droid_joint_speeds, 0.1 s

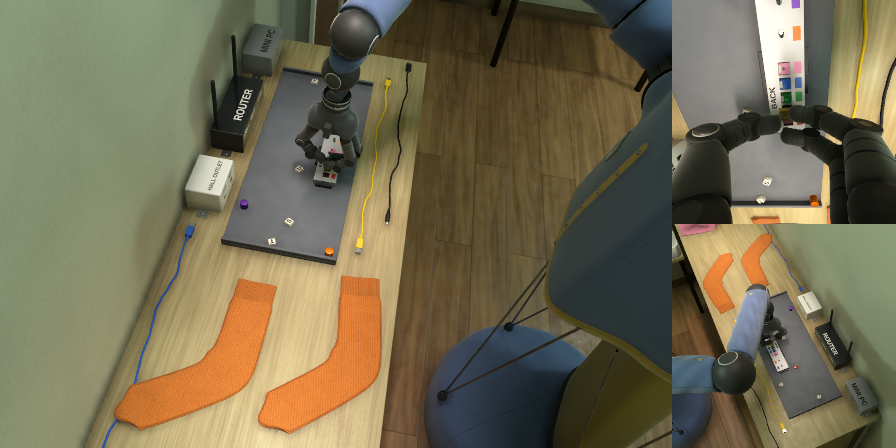R joints 111 18 -119 110 -63 9 -9, 701 0 53, 4 1 -100, -99 -15 -4, 3, tips 0 -15 159, 15 15 161, -15 7 159. Torso joints 564. Camera 314 925 1098, 22 -58 -79, -89 -44 8

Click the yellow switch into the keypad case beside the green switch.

[-0.04, -0.01, -0.01, -0.04, 0.01, 0.07, -0.13, 1.00, 0.000, 0.000, 0.000, 0.000, 0.000, 0.000, 0.000, 0.000, 0.000, 0.001]
